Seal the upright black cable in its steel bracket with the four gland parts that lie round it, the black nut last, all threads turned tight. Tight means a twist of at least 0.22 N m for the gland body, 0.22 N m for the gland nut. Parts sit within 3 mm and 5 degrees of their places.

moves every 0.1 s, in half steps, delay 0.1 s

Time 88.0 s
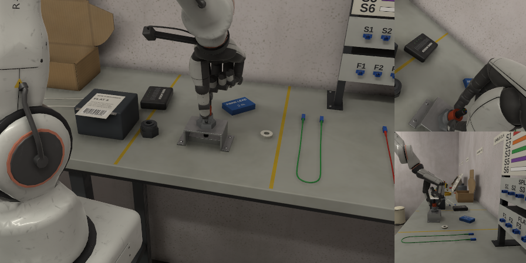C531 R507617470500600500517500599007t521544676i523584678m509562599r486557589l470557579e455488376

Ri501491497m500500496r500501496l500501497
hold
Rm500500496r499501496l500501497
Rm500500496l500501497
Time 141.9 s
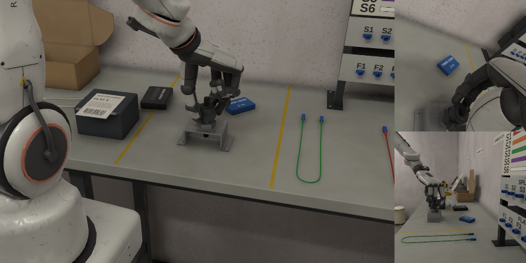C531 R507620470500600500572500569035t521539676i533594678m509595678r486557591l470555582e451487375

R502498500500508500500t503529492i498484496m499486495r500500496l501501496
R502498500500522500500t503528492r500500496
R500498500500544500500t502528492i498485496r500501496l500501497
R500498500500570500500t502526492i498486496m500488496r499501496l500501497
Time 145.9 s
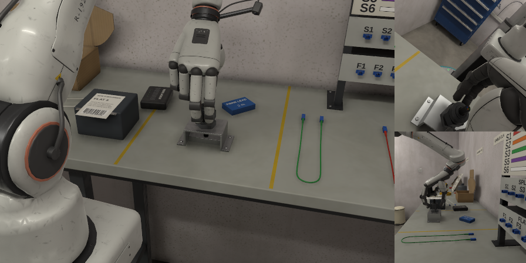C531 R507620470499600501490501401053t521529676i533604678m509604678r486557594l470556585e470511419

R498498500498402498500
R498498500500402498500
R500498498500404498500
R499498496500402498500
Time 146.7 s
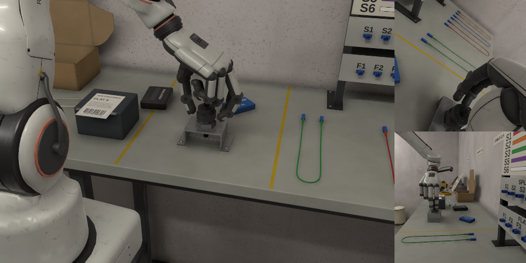C531 R507620470500600499598500480053t521529676i533604678m509604678r486557594l470556585e453493396

R497498496502404500500t500501500m500499500
R497498496502406500500t501506499i500498500m500497499r500500499l500500499
R499498494502420500500t500501500i500499500m500498500r500500501l500499500
R499498494502442500500t500506500i500494500m500495500l500500501
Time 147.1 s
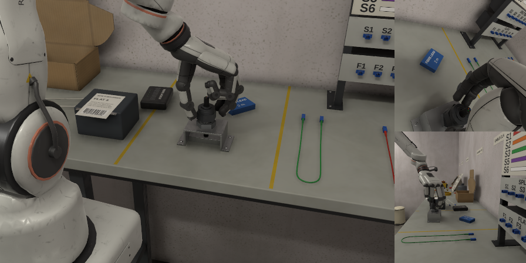C531 R507620470500600499587501549048t522532676i533603678m509602677r486557593l470556584e451488380

R499498496502464502500t500509500i500489500m500491500r500500501l500500501
R502498498502484502500t500501500i500501500m500499500
Rt501508498i500497499m500495498r500500497l501500498
Rt501519495i499493498m500492497r500500496l501501496
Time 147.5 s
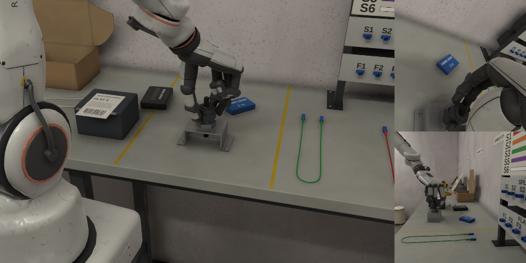C531 R507620470500600499574500568040t522536676i534598678m509597678r486557594l469555585e451487376

Rt502529492i498485497m499486496r500500496
Rm499487496r500500496l501501496
R500498500500508500500t502527492m499487496r500500496l501501496
R500498500500522500500i499488497r500501496
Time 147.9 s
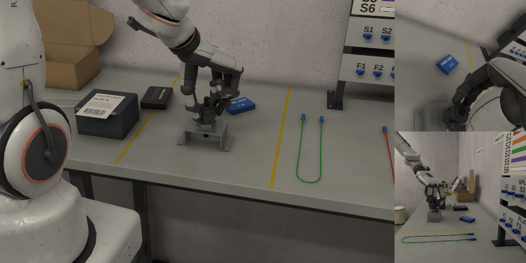C531 R507620470500600500574500567034t522539676i533595677m508595677r486557589l470557580e451487375

R500498500500544500500r500501496l500501497
R502498502500570500500m500487495r500501496l500501497
R502498502500586498500
R500498502500594498500t503528492r500501496l500501497
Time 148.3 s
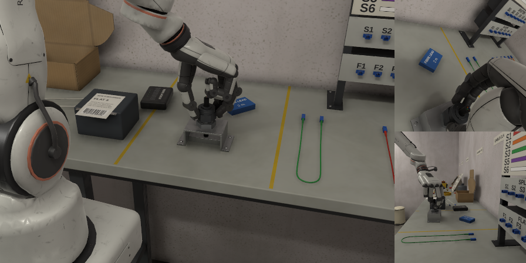C531 R507620470499600500595500532034t521539676i533594677m509594677r486558584l470558576e451488379

R500498502500596500500
R500498502498598500500
R500498502498600500500r499502498l500501498
R502498502498598500500
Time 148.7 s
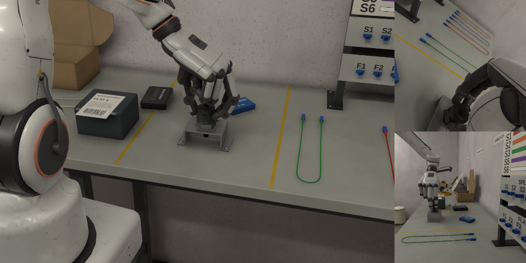C531 R507620470500600500592500462034t521539676i533594677m509595677r486559581l469559573e453493396

R502496502500598502500
R502496500500598502500
R502496500500598502500
R500496500500598502500
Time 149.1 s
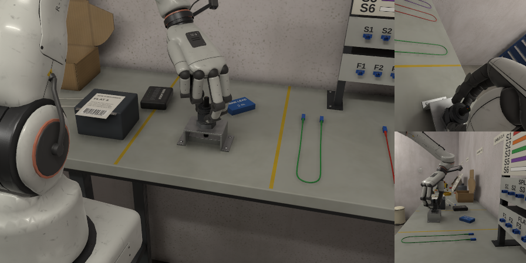C531 R507620470501600500543500410034t520540676i533595678m509595677r486560579l469560572e459502412

R500496500500598502500
R500498500500598502500
R500498498502596502500
R500498498502596502500
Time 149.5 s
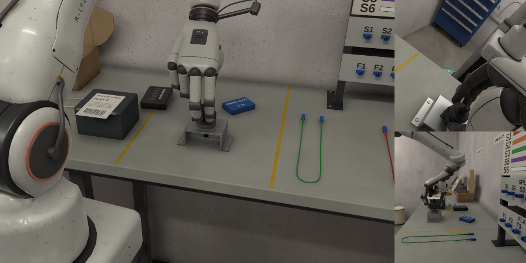C531 R507620470501600499472500404034t521540676i533595678m509596677r486560579l469560572e470511419

R500498498503582504500t502515496i499493498m500492497
R500496498503562504500t500502500i500499500m500499500
R500496498502536502500t500499500i500501500m500501500
R500498498502516502500t500499500i500502500m500502500
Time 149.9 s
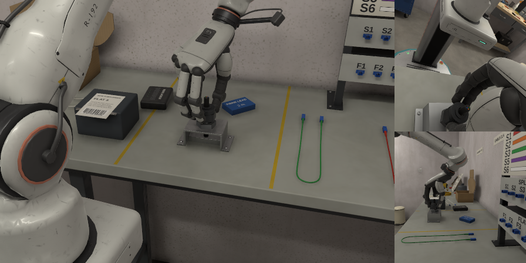C531 R507620470500600499426500432036t521538676i534596678m509596678r485560579l469560572e478513418

Rt500499500i500502500m500502500
Rt500498500i500503500m500502500
Rt500494500i500504500m500504500r500498503l500499502
Rm500503500r500497509l501497507
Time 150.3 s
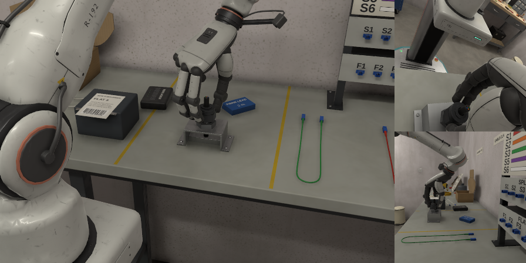C531 R507620470500600500424500435041t521536676i534599678m509599678r486560579l469560572e479513417

Rr500500507l501498505
Rt500497500i500503500m500502500r500499504l501498508
Rr500500503
Rr500501504l501499505
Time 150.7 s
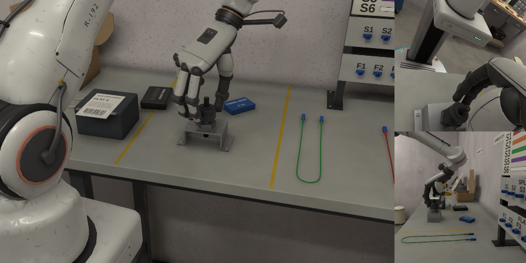C531 R507620470500600500424500435050t521531676i534603678m509602678r486558587l469556580e479513417

Rr500501504
R500498498500492500500r500500503l501500502
R500498498500478500500l501499501
R498498498500456500500r500499502
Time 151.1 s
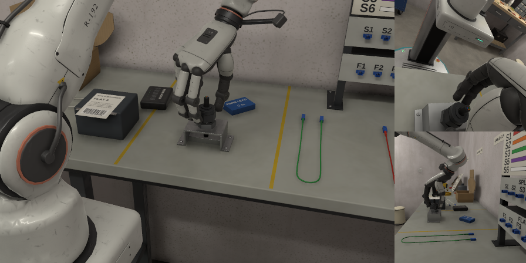C531 R507620470500600500427500432052t521530676i534604678m509603678r486558592l470556584e479513417

R498498500500430498500
R498498500500412498500
R500498500500406498500
R500498498498402498500
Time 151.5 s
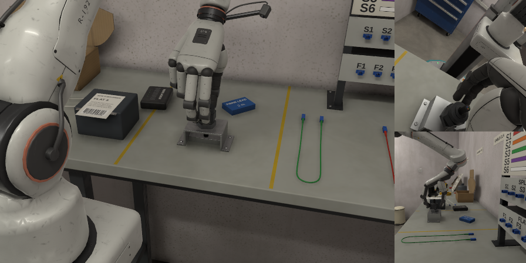C531 R507620470499600501473501404052t521530676i534604678m509603678r486557593l470555585e473512419

R500498498498402498500
R498498498498400498500
R500498498500402498500
R500498498500404498500
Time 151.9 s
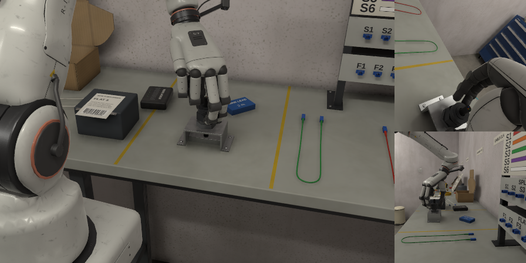C531 R507620470499600500545500411052t521530676i534604678m509603678r486557593l470555585e462504414

R500498498500404498500
R498498498500402498500
R497498496502402498500
R499498496502402500500
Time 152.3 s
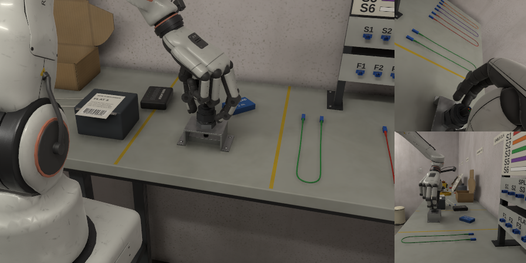C531 R507620470500600499593500464052t521530676i534604678m509603678r486557593l470555585e454495401

R499498496502402500500
R499498496502404500500
R497498494502404500500t501505500i500498500m500498500r500500499l500501499
R499498494502418500500t500501500i500499500r500500501l500501500
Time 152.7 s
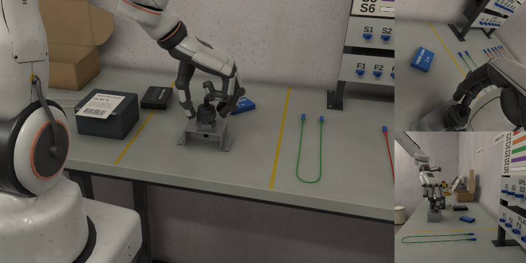C531 R507620470500600499594501535052t521530676i534604678m509603678r486557593l470555585e451489383

R499498496502440500500t500504500i500494500m500493500
R500498498502464500500t500508500i500489500m500491500l500500501
Rt500503500i500499500m500499500r500500499
R502496498502496502500t501512498i499496499m499496499r500500497l501500497
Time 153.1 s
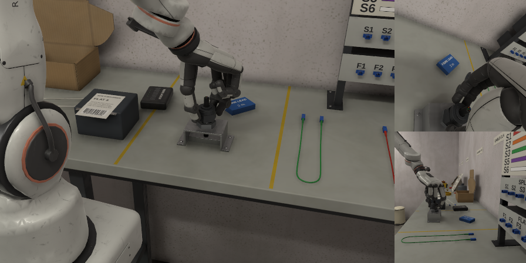C531 R507620470501600499572500569038t521536677i534596678m509596678r486557594l470556585e451487376

Rt502522494i499492497m499491496r500500496
Rt503529491i498487496m499487495r500500496l501501496
Rt502527492i499489497r500500496l501501496
R502498500500508500500t502528492i499488498m500487496r500500496
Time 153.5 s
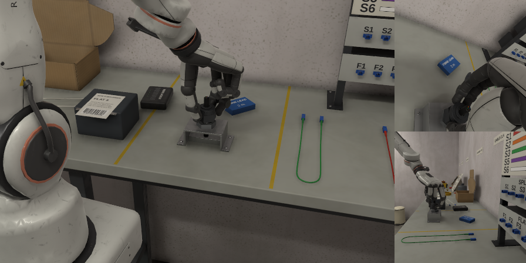C531 R507620470500600500572500569034t522539676i533595677m509595677r486557590l470556581e451487375

R500498500500522500500r500501496l500501497
R500498500500544500500i498488497r500501496l500501497
R500498502500568500500r500501496l500501497
R502498502500586500500
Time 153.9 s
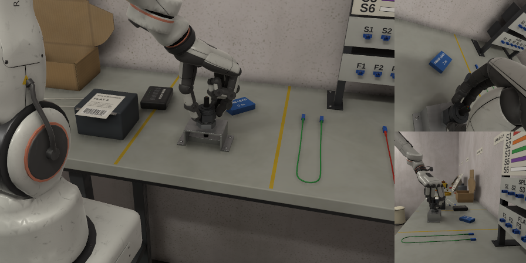C531 R507620470500600500586500551034t521539676i533595678m509595677r486558585l470558577e451487377

R502498502500594498500t503527492r499501496l500501497
R500498502500596498500
R500498502498598500500
R502498502498596500500i499489497r500502499l500501499
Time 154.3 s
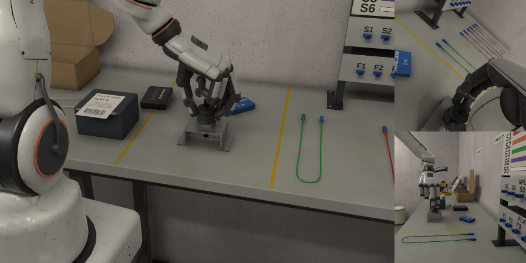C531 R507620470500600501599500484034t521539676i533594677m509595677r486559581l469559573e452490390

R502498502498598500500
R500498500500596502500
R500498500500596502500
R502498500500596502500
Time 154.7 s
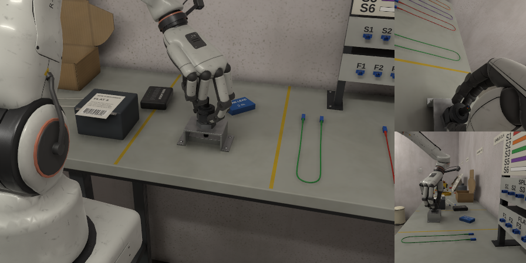C531 R507620470500600501563500422034t521539676i533595677m509595678r486560580l469560573e457499407

R500498500500598502500
R500496500500596502500
R500498500500594502500
R500498500500582502500t502514497i499494499m499493498
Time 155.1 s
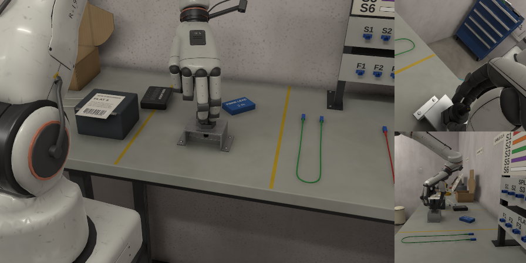C531 R507620470501600500496500400034t521540676i533595678m509595678r486560580l469560573e466508418

R500496498502560502500t500501500i500499500m500499500
R500498498502536502500t500499500i500501500m500501500
Rt500499500i500501500m500501500
Rt500498500i500502500m500502500
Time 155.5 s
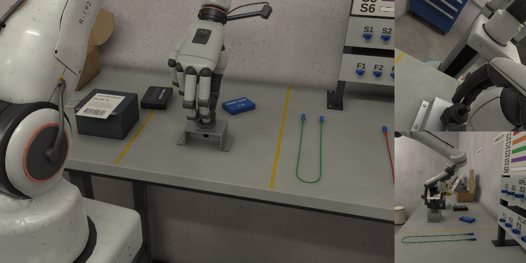C531 R507620470500600500459500409038t521538677i534597678m509597678r486560580l469560573e473512419

Rt500498500i500502500m500502500
Rt500494500i500505500m500505500r500498503l500499502
R500498498i500504500m500503500r500499505l501497507
Ri500502500r500499505l500498505
R500498498500502500500t500497500i500502500m500502500r500498509l501498507
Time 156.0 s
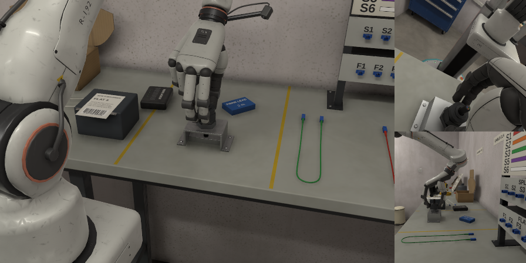C531 R507620470500600500459500409047t521533677i534601678m509602678r486559583l469558575e473512419

Rl500500504
R500498498500500500500r500499507
Rl501500502
R500498498500492500500
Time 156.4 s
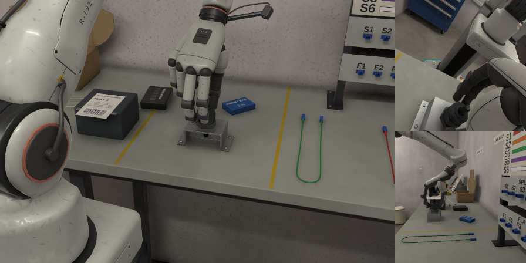C531 R507620470500600500458500409052t521530677i534603678m509603678r486557592l469557582e473513419

R500500498500478500500
R500500498500456500500l500499501
R500498498500430500500
R498496498500410500500l500499501
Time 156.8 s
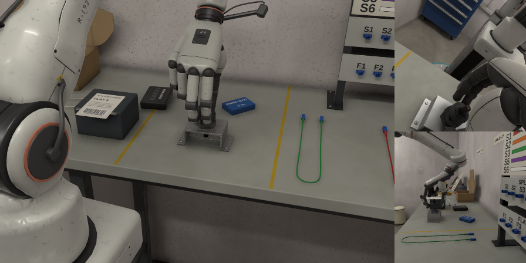C531 R507620470500600500475500403052t521530677i534603678m509603678r486557594l470556583e471511419

R498496498500404498500
R500498500500402498500
R500498500500400498500
R500498498500402498500
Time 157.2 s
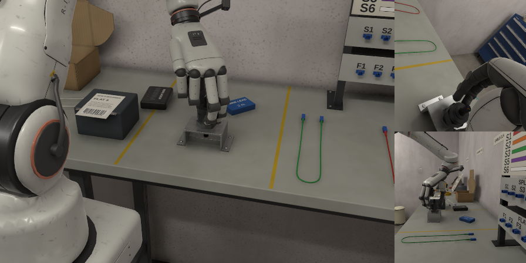C531 R507620470499600500544500410052t521530677i534603678m509604678r486557594l469555584e461503413

R500498498500400498500
R500498498502400498500t500501500m500499500
R499496496502402500500t501506499i500497500m500497499r500500499l501500499
R497496496502416500500t500505500i500496500m500495500r499500500l501500500
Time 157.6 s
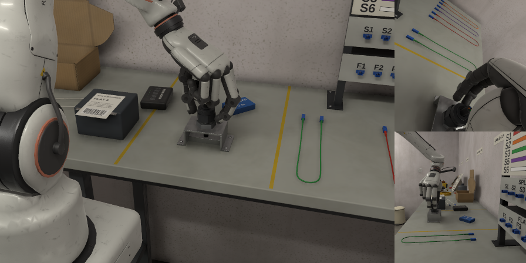C531 R507620470500600499593500464052t521530677i534603678m509603678r486557594l469555584e454494399

R499498496502440500500t500504500i500491500m500495500
R499498496502464500500t500507500i500492500m500495500l500500501
R500498498502484500500t500503500i500495500m500495500
Rt500503500i500500499m500495500r501500500
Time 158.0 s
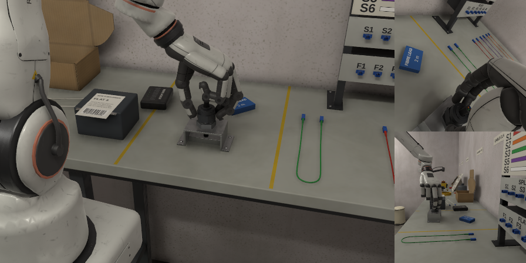C531 R507620470499600499599501511039t521536676i534596678m509598678r485557594l470556584e452489386

Rt500503499i500497499m500498499
Rt501514496i499491498m499494497r500500497l501500497
Rt502525493i498486497m499489495r500500496
R500498498500506500500t503529491i498485496m499487495r500500496l501501496
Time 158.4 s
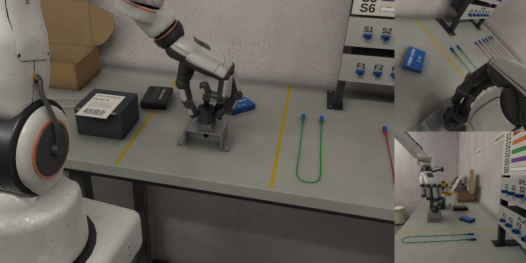C531 R507620470500600500599500513035t521538676i534595678m509595677r486557592l470556583e451489386

R500498498500520500500t503528492i498485496r500500496l501501496
R502498498500540500500r500500496
R502498500500564500500r500500496l501501497
R500498500500582500500r500501496l500501497
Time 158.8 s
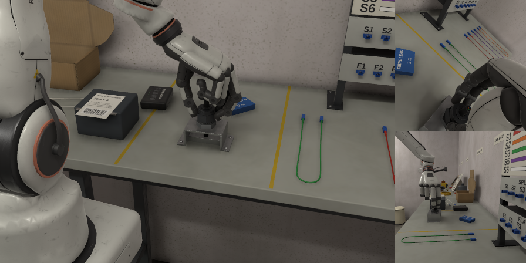C531 R507620470500600501600500491034t521539676i534594678m509595677r486557587l470557578e452490389

R500498498498588500500
R500498498498592500500i498485496r500501496l500501497
R500498498498592500500
R500496498500594502500r499501497l500501497
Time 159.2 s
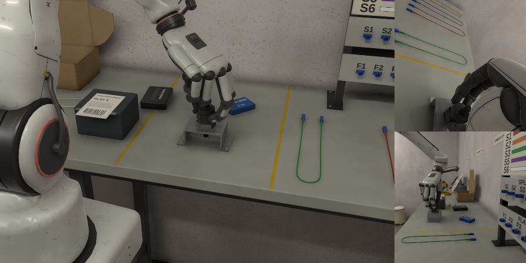C531 R507620470501600500572500431034t521540676i534594678m509595677r486558583l470558575e456497405

R500496498500592502500
R500496498500590502500m500486495r499502498
R498496498500588502500
R498496498500578502500
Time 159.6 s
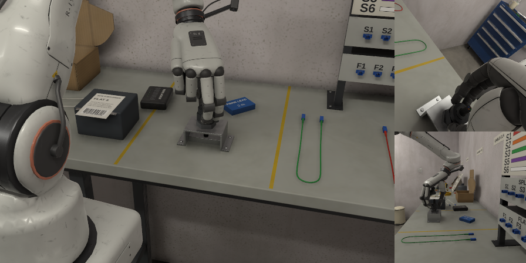C531 R507620470501600500512500401034t518540676i534593678m510597678r486559580l469559573e464507417

R496496499500558502500t509527492m498484494r500502499l500501500
R498496498502536502500
Rt511527492m499488496
hold
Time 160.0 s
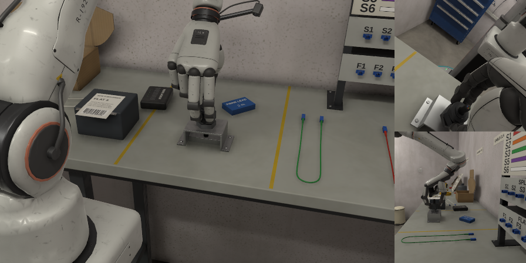C531 R507620470500600500475500403030t515541675i535592678m508593677r486561579l469560572e471512420

Rt513527492i496486496
hold
Rt514527492
hold
R499494496t515527492
hold
Rt516528491
hold
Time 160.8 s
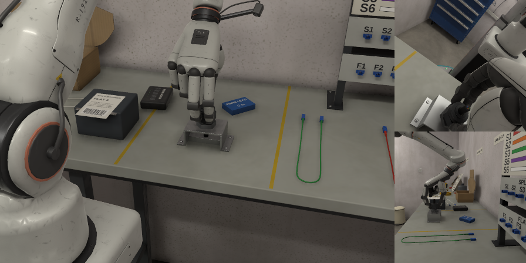C531 R507620470500600500477500403031t516540676i534593678m508592677r486561579l469560572e471511419

hold
Rt509516496i498492498m500494498
R501494496500504500500t500501500i500499500m500499500
Rt500499500i500501500m500501500
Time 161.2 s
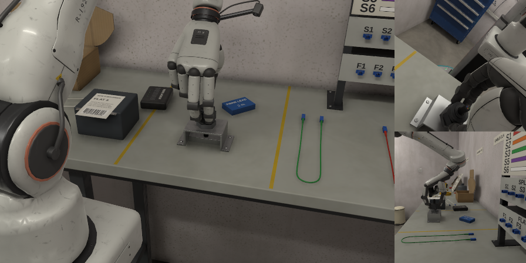C531 R507620470500600500477500403031t517540676i534593678m508592677r486561579l469560572e471511419

Rt500499500i500502500m500502500
Rt501499500i500502500m500503500
Rt501499500i500503500m500503500
Rt503492500i500508500m500508500r500499502l500499502
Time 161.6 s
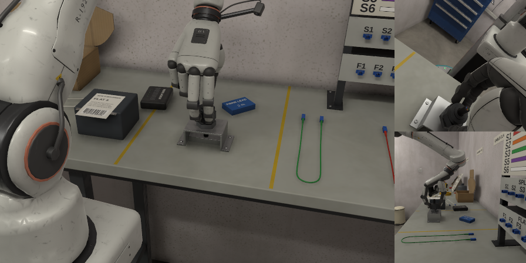C531 R507619470500600500475500403037t515537676i534595678m508595677r486561579l469560572e471511419

Rt505491500r500497509l501497507
Rt505493500r500498506l501498505
Rt503498500m501502501r500496506l501498507
R500490498t501497500i499504500m501505501r500497505l500500504
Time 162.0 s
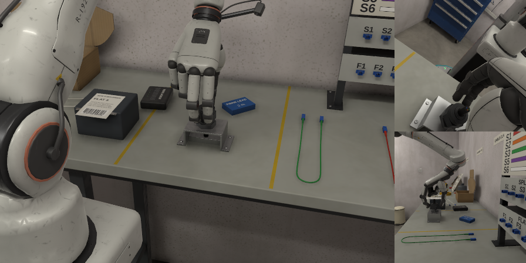C531 R507619470500600500475500403053t520528676i534603678m508602677r486558586l469557578e471511419

R500470498t500495500i499506500m501507500l500500502
R500442500m500505500r500500503l501500502
R500416498i500503500r500501502
R500400498r500501502
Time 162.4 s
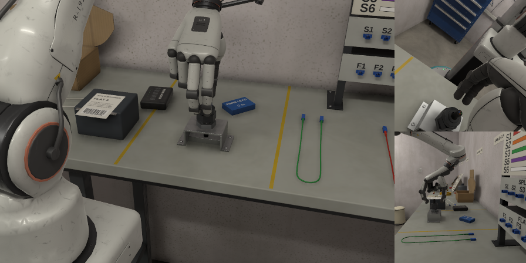C531 R507611470500600500475500403063t521524676i533608678m509609678r486556591l469557582e470509417

R497392496r500501502l500499502
R495406497
R498428498
R498454498
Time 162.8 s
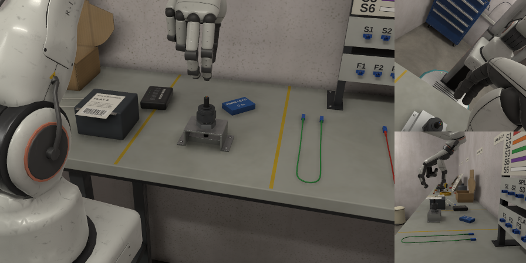C531 R507590470500600501475501403064t521523676i533609678m509609678r486557594l469556584e467504412

R500480498
Rl501500500
R500500498
hold
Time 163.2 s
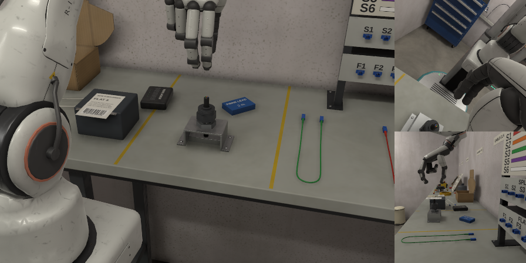C531 R507586470500600500475500403064t521523676i533609678m509609678r486557594l470556584e467504411

hold
hold
hold
hold
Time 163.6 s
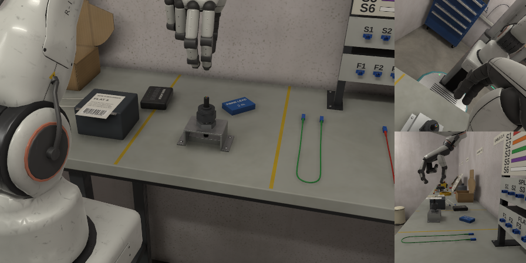C531 R506586470500600500475500403064t521523676i533609678m509609678r486557594l470556584e467504411

hold
hold
hold
hold
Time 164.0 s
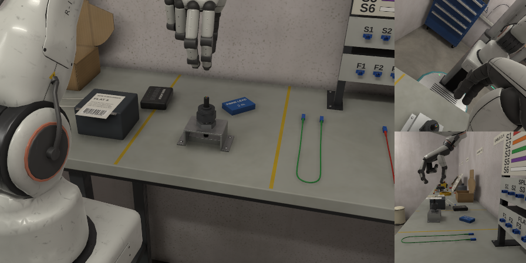C531 R506586470500600500475500403064t521523676i533609678m509609678r486557594l470556584e467504411

done
